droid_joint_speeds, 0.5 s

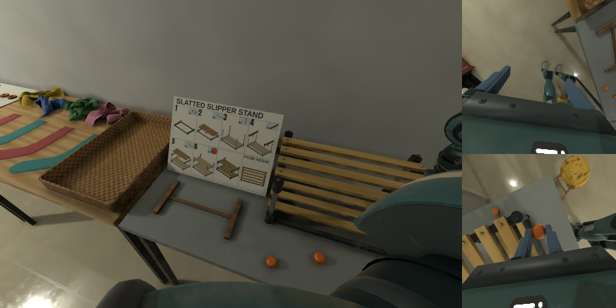R joints 50 133 -75 132 -85 81 -32, 99 -509 1043, -33 -9 -94, -54 83 10, 27. L joints 118 68 -103 112 -76 98 -136, 399 318 1145, 0 0 -100, 0 -100 0, 110. Torso joints 473. Base. Camera 105 -36 1407, 67 -32 -67, -43 -90 0

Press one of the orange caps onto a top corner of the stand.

[-0.02, 0.08, 0.12, -0.33, 0.14, 0.12, 0.15, 0.85, 0.00, 0.00, 0.00, 0.00, 0.00, 0.00, 0.00, 0.00, -0.001, 0.000, 0.000, 0.000]
